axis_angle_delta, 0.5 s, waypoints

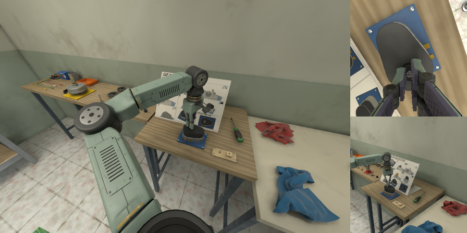R 691 -76 952, 0 0 -100, -69 73 0, 6. Base. Camera 242 1 1358, 78 1 -62, 1 -100 0

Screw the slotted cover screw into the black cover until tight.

position: -0.1 0.0 0.0; rotation: 0.00 0.00 -1.00 51.5; gripper: 0.0
base: 0.0 0.0 0.0
